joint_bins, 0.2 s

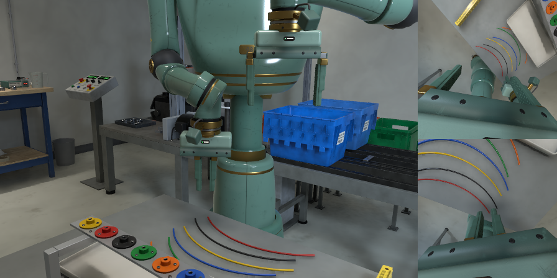R joints 0 0 -26 87 146 105 -6, 305 -107 105, 0 -1 -100, -2 -100 1, 18. L joints 53 15 -68 92 97 -124 110, 410 42 315, 0 0 -100, 0 -100 0, 110. Torso joints 640. Camera 1086 -68 404, -97 -4 -24, -4 100 0

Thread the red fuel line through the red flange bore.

128 124 127 114 133 111 86 42 128 128 128 128 128 128 128 255 128
